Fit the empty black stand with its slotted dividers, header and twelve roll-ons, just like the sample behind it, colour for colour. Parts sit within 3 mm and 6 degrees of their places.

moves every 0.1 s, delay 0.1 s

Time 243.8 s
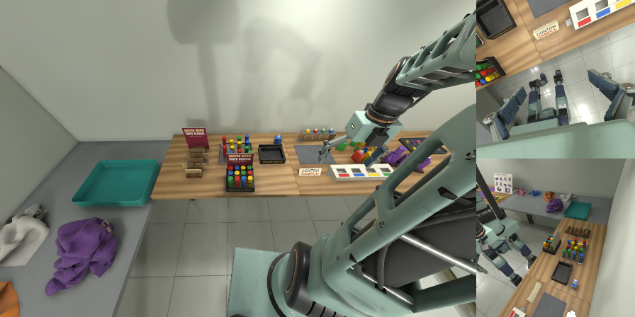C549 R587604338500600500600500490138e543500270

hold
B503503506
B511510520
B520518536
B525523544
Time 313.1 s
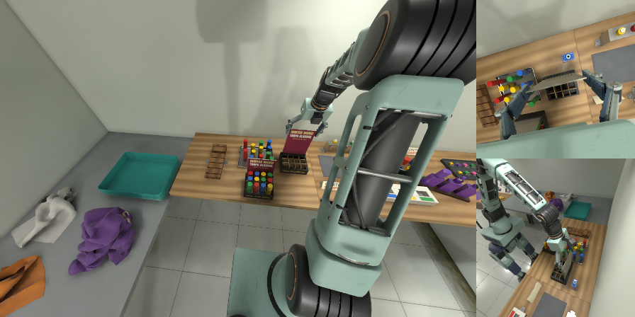C549 R572621396500596527600502491120e548512304

R500506502
R500505503
R500505502
R500504501
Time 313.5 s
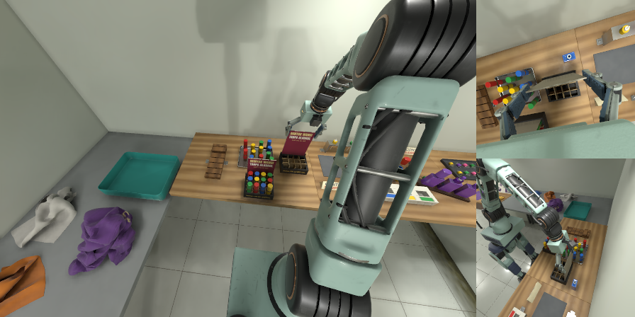C549 R572623397500596526600503491120e549513305

R502502500
R503501499
R501502499500500499500
R498503500500500498500
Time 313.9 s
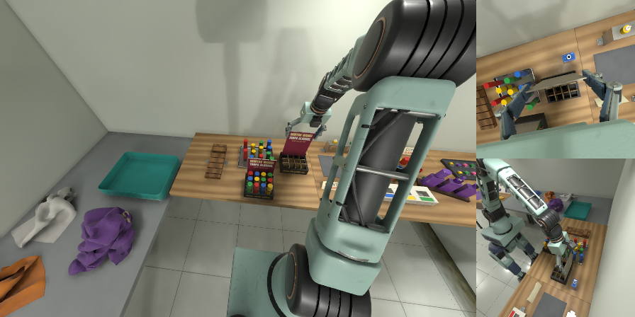C549 R573625397500596526600503491120e549514306

R497503500500500498500
R497503500499500498500
hold
R499501500
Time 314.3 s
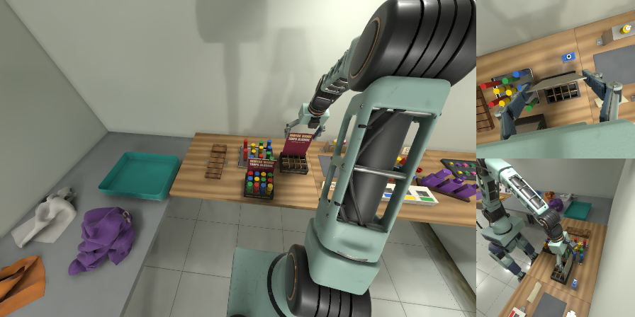C549 R572626397502596526600500491120e547514306

hold
hold
R500505500
R500510500
R501513500e499504506
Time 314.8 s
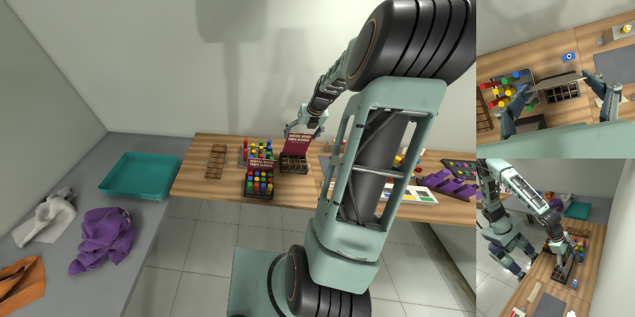C549 R571628397503597526600500491120e547515308

R501512500e499504506
R500508500e500503504
R500504500500501501513e500502502
R500502500e500501501
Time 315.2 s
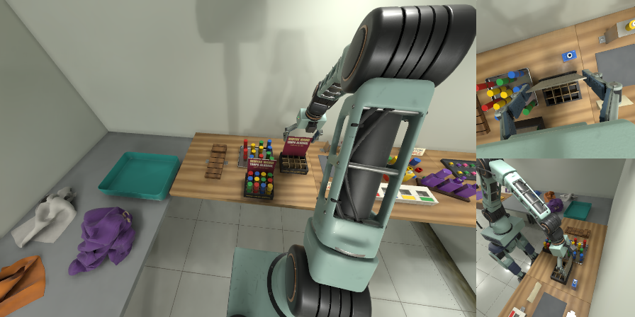C549 R572632397502597526600500491120e547516309

R500501500500500500500
hold
R500499500
R500491500
